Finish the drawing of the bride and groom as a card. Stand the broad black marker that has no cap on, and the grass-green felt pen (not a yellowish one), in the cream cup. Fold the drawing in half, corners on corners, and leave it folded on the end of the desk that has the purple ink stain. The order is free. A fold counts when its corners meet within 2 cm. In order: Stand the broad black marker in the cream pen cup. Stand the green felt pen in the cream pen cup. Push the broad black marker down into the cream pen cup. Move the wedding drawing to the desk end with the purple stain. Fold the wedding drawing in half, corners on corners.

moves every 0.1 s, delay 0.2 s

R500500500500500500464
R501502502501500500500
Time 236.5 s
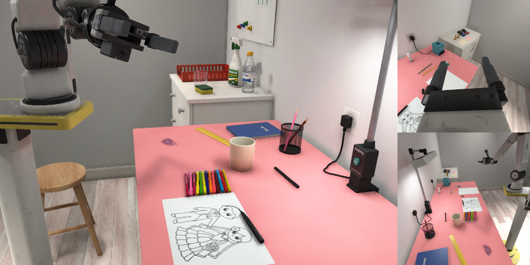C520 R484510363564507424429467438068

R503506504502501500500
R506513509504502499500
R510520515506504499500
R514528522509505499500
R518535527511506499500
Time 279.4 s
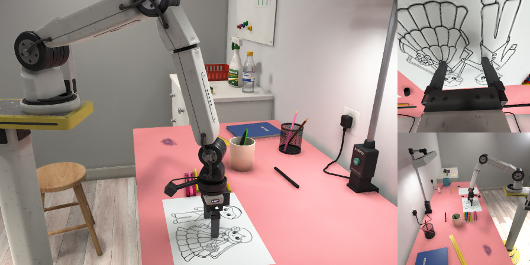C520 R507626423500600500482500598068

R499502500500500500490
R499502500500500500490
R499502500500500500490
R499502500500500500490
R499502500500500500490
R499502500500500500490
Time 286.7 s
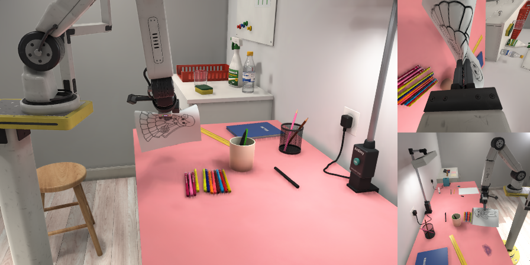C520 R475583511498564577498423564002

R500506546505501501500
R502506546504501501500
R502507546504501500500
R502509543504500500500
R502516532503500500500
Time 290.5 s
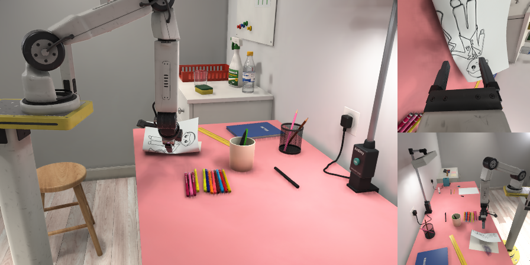C520 R477610527501569573525429566067

R501492504492525525500
R500497506492524525500
R500501507492523524500
R500504508493523524500
R499506509493522522500
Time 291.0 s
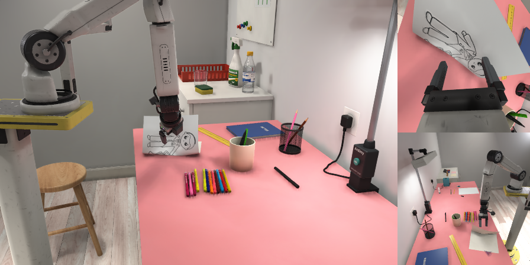C520 R478606529497578563577461551068

R499505507494518518500
R499503506496514513500
R499503504497510510500
R499502503498506507500
R500501501499504504500
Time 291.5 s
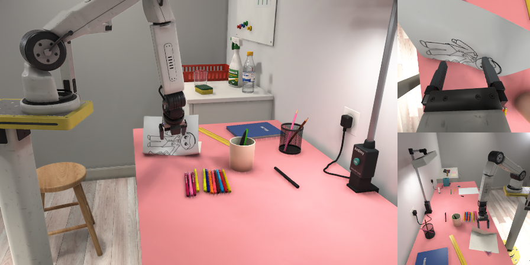C520 R477608532490582557597494525068

hold
R500500500500501501500
hold
hold
R496502499500502500500
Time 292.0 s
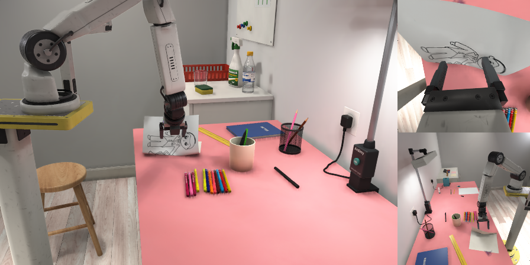C520 R477609533489582557598500520068

R491504498500505500500
R482507495499508500500
R475509492499511500500
R472512491500513500500
R474515493500512500500
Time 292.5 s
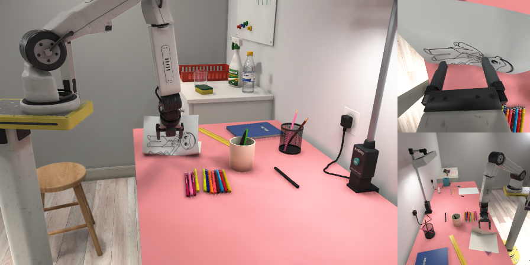C520 R472611532493582557599500511068

R483519499500508500500
R492522505500505500500
R498521509500502500500
R499518508
R500514506
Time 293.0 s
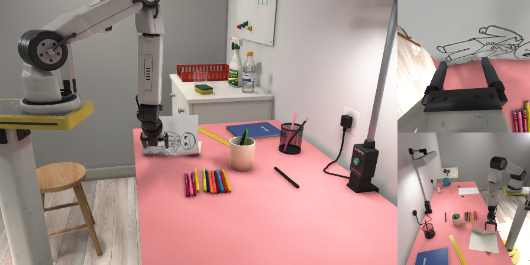C520 R463620531502582557600500495068

R500510504
R500506502
hold
hold
hold
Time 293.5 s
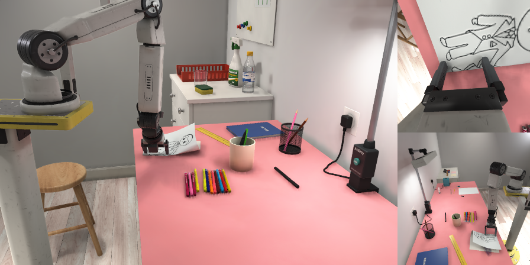C520 R463625533503582557600500495068

hold
hold
hold
hold
hold
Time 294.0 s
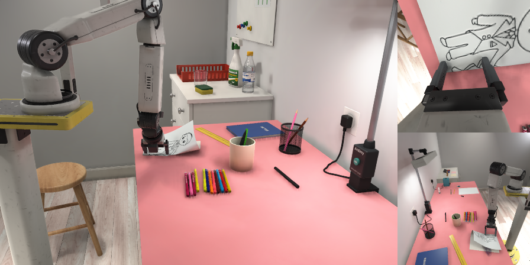C520 R463625533503582557600500495068

hold
R500502500
R500496500
R501488501
R505477501
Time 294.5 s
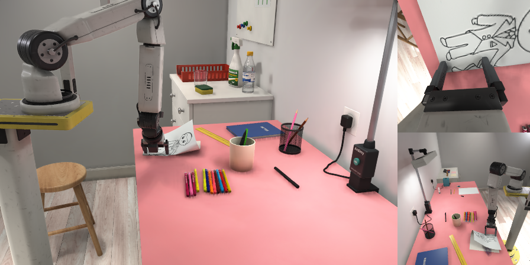C520 R463625533502582557600500495068

R513471501
R531478502
R546491502
R551498502
R546502502
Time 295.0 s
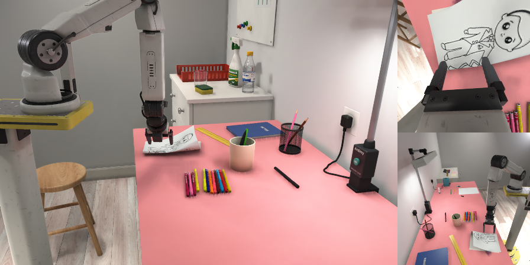C520 R472614534502582557600500496068

R532510502
R518518501
R508521500
R502520501
R500516501
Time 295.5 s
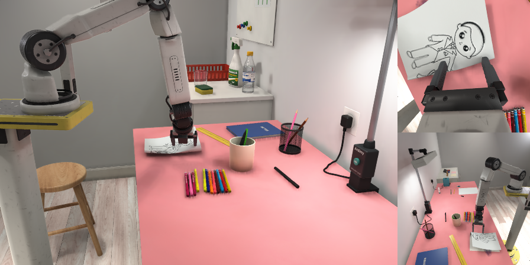C520 R489619534502582557600501496068

R500511500
R500506500
hold
hold
hold
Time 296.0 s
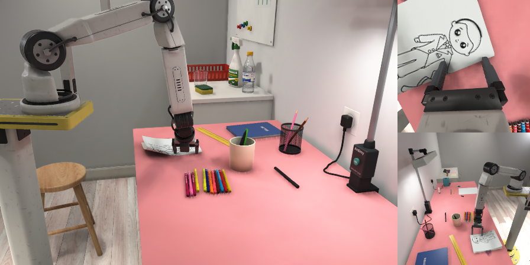C520 R490625534502582557600501496068

hold
hold
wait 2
R500496500
R500489500499500500500
R500478498
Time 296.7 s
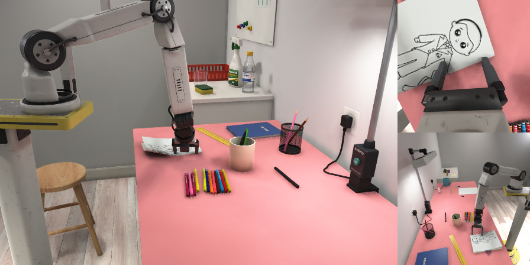C520 R490625534502582557600501496068

R500470495
R500468490
R500471486
R500478486
R499485490
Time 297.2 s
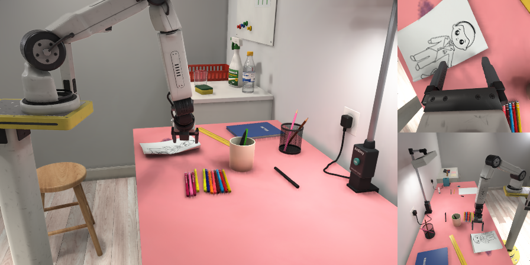C520 R489611531502582557600501495068

R500490494
R500494496
R500497498
R500498499
hold
